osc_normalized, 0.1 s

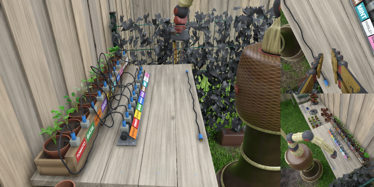R 476 -274 130, 7 17 -98, 92 -40 0, 22. Base. Camera 524 1026 579, 13 -88 -45, -99 -11 -7

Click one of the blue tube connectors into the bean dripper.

[-0.066, -0.138, -0.045, -0.063, 0.023, 0.076, 0.67, 0.000, 0.000, 0.000]
